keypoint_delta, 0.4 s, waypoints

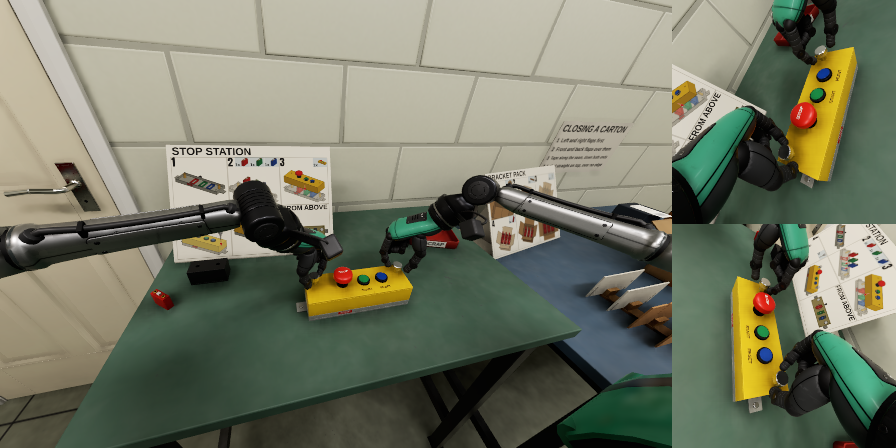R 157 338 380, 0 100 0, -94 0 35, 15, tips 16 25 124, 15 67 125, 7 44 65, -10 41 57, -22 41 51. L -28 340 334, -1 100 -1, -51 -1 -86, 14, tips 16 -27 124, 16 -68 125, 7 -45 63, -10 -42 56, -22 -42 51. Base. Camera 1299, 3 53 85, 100 -5 0

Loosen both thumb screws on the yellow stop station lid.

R500501500485499478515499524t499500501i500501501m500499508r500499505l501498507 L500500500490501523512500481t500500500i500501500m500500502r500501501l500500500 B500500500
